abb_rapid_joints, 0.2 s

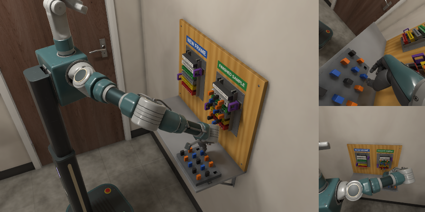R joints -58 99 18 79 157 -48 -126, 430 -479 974, 25 -7 -97, 24 97 0, 10, tips 15 29 124, 15 64 126, 7 44 74, -10 40 66, -21 39 60. Torso joints 845. Base. Camera -281 -1131 1974, 46 64 -62, 80 -60 -3
MoveAbsJ [-57.7,99.0,17.9,78.7,156.9,-48.2,-126.3], vmax, fine, tool0;
g_MoveTo 9.5;
Set_thumb [15.2,29.3,123.9];
Set_index [15.0,64.2,125.7];
Set_middle [6.7,43.5,74.3];
Set_ring [-9.6,39.8,65.9];
Set_little [-21.1,39.1,59.6];
Set_torso [845.0];
Set_base [0.0,0.0,0.0];

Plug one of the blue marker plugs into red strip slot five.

MoveAbsJ [-60.1,99.6,18.8,78.0,158.7,-48.2,-128.3], vmax, fine, tool0;
Set_thumb [15.6,29.6,123.9];
Set_index [14.9,64.5,125.7];
Set_middle [6.6,43.7,73.5];
Set_ring [-9.7,39.8,66.0];
Set_little [-20.9,39.1,60.0];
Set_base [0.1,0.0,0.0];
